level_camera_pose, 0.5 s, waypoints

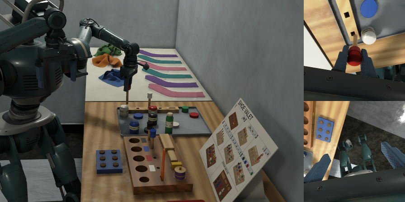R -294 460 1233, 0 100 0, -75 0 -66, 110. L -87 715 1859, -7 100 4, -37 1 -93, 25. Base. Camera 859, 2 39 92, 100 -5 0
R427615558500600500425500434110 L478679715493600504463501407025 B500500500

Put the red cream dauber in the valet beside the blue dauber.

L485666690492600504468501405000
